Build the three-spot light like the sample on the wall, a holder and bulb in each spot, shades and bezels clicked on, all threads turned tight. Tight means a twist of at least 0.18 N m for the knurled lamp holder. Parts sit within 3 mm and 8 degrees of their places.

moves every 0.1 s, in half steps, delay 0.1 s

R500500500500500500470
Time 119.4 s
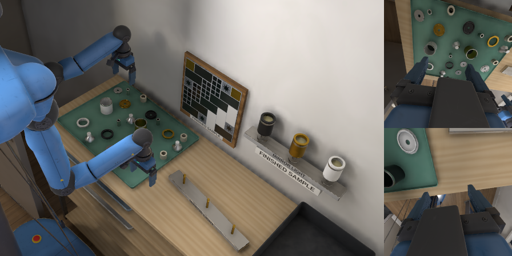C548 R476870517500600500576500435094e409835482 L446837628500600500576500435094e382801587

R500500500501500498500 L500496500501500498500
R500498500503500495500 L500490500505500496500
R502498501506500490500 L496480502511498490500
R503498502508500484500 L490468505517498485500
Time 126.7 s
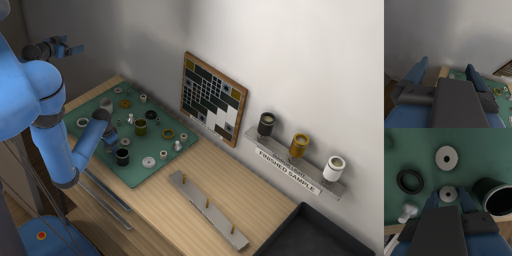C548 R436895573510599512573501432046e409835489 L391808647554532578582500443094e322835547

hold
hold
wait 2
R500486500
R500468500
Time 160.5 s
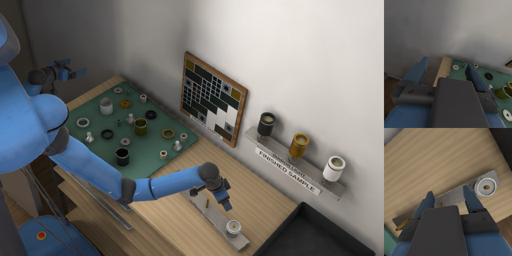C548 R557873499535593514541498409068e462848486 L391840647554532578582500443094e322867547

R456508598497488508500
R455508600497488505500
R457508601497488505500
R458508599497488505500
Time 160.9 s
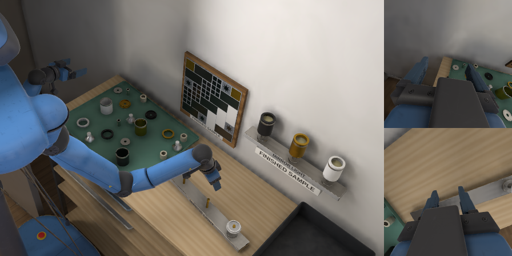C548 R548875521529595514549498413050e459850495 L391840647554532578582500443094e322867547

R458508599497488508500
R456508598497488508500
R458506599497488505500
R456508598497488505500
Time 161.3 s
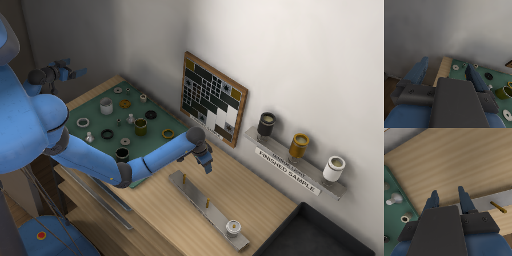C548 R539877543523596514557498418050e457849504 L391840647554532578582500443094e322867547

R456506598496488507500
R458506599496488507500
R458508599498488506500
R456508598498488506500
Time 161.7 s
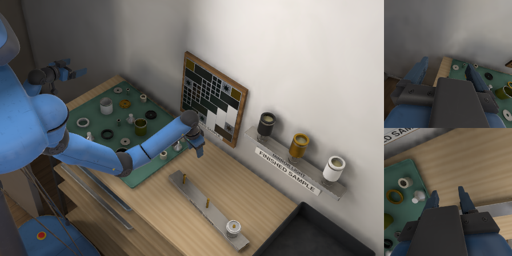C548 R529879565518598512564498423050e456846515 L391840647554532578582500443094e322867547

R457506596497488505500
R462504589497488505500
R466504575498490506500
R474504555500494504500
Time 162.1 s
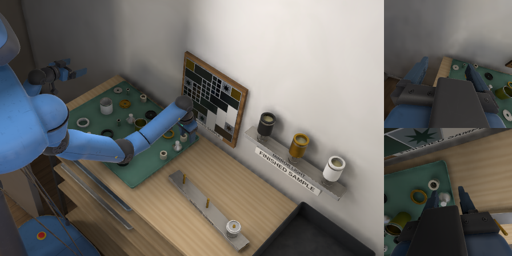C548 R520880586512599511571499430050e456839526 L391840647554532578582500443094e322867547

R486502534499496502500
R496500514
R499500502
hold
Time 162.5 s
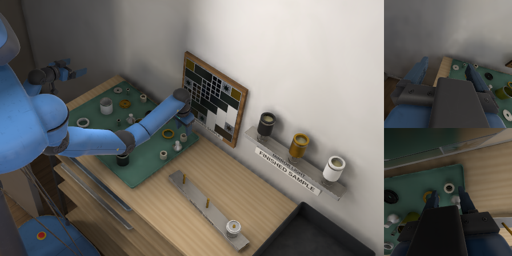C548 R517881594510599510573500432050e456835532 L391840647554532578582500443094e322867547

hold
R501514498
R500528496
R500542496
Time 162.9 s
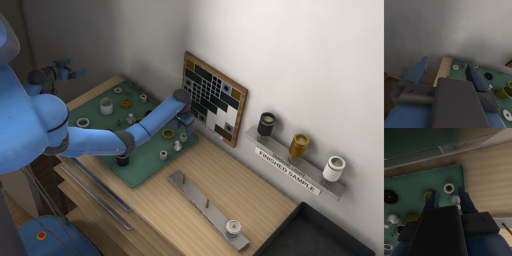C548 R517882594510599511573500432050e456835531 L391840647554532578582500443094e322867547

R501548498
R500538500
R500522500
R498510499
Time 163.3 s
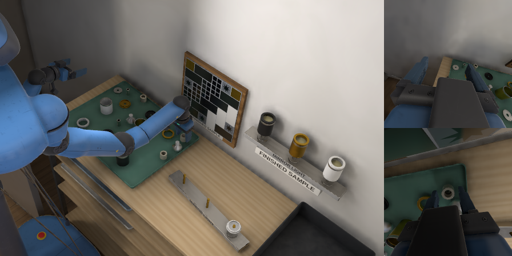C548 R517891594510599511573500432050e455837531 L391840647554532578582500443094e322867547

hold
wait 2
R500500500500500500468
hold
hold
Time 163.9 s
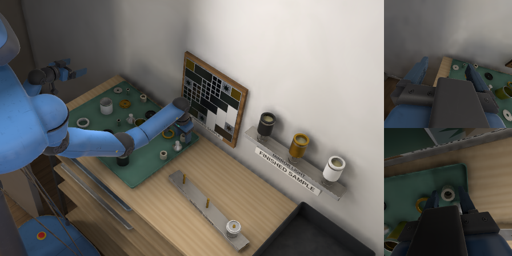C548 R517893594510599511573500432050e455837530 L391840647554532578582500443094e322867547

hold
R500498500
hold
hold
